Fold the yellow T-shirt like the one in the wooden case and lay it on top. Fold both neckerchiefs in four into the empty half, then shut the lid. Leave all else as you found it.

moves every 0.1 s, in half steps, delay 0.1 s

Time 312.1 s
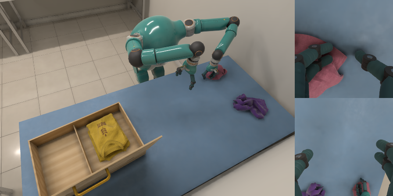C555 R567691420499600502453498588105t500439646i512561647m488561647e497654421 L639757488505600501403505475036t500527645i512474647m488473647e671673549

hold
Lt500501501
Lt500498501i500503500m500503500
Lt500496500i500504499m500504499
Lt500488497i500510497m500510497
Lt500481493i500515495m500515495
Lt500485495i500511497m500511497
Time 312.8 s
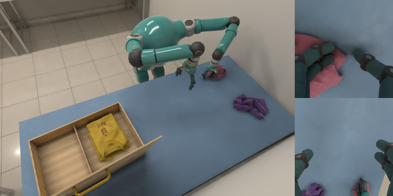C555 R567691420499600502453498588105t500439646i512561647m488561647e497654421 L639758488505600501403505475022t500520643i512480645m488480645e671674549

L502502501501500498500t500509504i500493503m500494503
L500500500t500514506i500489504
Lt500513504m500489503
Lt500508503i500499501m500495502
Lt500507503m500498501
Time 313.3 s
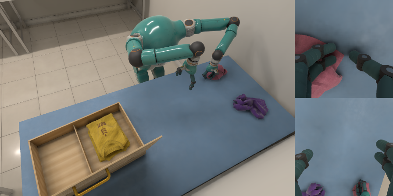C555 R567691420499600502453498588105t500439646i512561647m488561647e497654421 L639758488506600501403506475023t500518644i512477647m488478646e671674548

Lt500502503i500504500m500503501
Lt500500501i500503499m500503499
Lt500492498i500509497m500509497
Lt500485494i500514495m500514495
Lt500488496i500511497m500511497
